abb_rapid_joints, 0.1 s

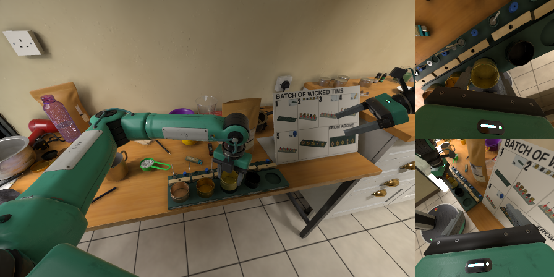R joints -60 135 53 72 164 -69 98, 697 -265 233, 3 77 -64, 100 -4 0, 100. L joints 85 29 -84 112 -93 95 72, 499 63 61, 0 0 -100, -18 -98 0, 60. Torso joints 463. Base. Head 18 38. Camera 138 26 517, 75 24 -62, 31 -95 0
T_ROB_R: MoveAbsJ [-60.4,134.8,52.8,71.9,164.4,-69.4,97.9], vmax, fine, tool0;
T_ROB_R: g_MoveTo 100.0;
T_ROB_L: MoveAbsJ [84.7,29.0,-84.2,112.0,-93.1,94.6,72.2], vmax, fine, tool0;
T_ROB_L: g_MoveTo 60.1;
Set_torso [463.5];
Set_base [0.0,0.0,0.0];
Set_head [17.9,37.9];

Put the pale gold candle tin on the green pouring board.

T_ROB_L: MoveAbsJ [84.1,28.9,-84.6,112.3,-93.8,94.2,72.7], vmax, fine, tool0;
T_ROB_L: g_MoveTo 56.6;
Set_head [17.8,38.0];
